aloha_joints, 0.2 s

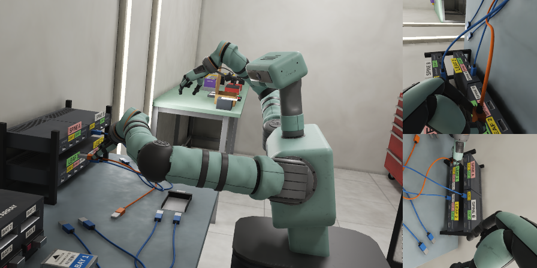R joints 95 108 -37 119 128 -100 29, 443 -353 321, 28 -41 -87, 83 56 0, 27, tips 13 12 105, 13 66 106, 5 37 62. L joints 101 42 -70 89 73 -58 3, 657 -17 139, 69 15 -71, -20 98 1, 7, tips 13 -23 104, 13 -49 105, 5 -37 54. Torso joints 168. Base. Camera 204 1256 561, 10 -97 -23, -98 -13 11
[1.756, 0.727, -1.224, 1.553, 1.269, -1.015, 0.060, 0.09, 0.013, -0.023, 0.104, 0.013, -0.049, 0.105, 0.005, -0.037, 0.054, 1.652, 1.879, -0.639, 2.074, 2.238, -1.751, 0.514, 0.33, 0.013, 0.012, 0.105, 0.013, 0.066, 0.106, 0.005, 0.037, 0.062, 0.168, 0.000, 0.000, 0.000]

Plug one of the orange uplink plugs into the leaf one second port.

[1.664, 0.720, -1.223, 1.465, 1.378, -0.806, -0.326, 0.00, 0.015, -0.040, 0.099, 0.016, -0.033, 0.099, 0.005, -0.037, 0.054, 1.650, 1.883, -0.640, 2.073, 2.238, -1.747, 0.510, 0.33, 0.013, 0.012, 0.105, 0.013, 0.066, 0.106, 0.005, 0.037, 0.062, 0.168, 0.000, 0.000, 0.000]
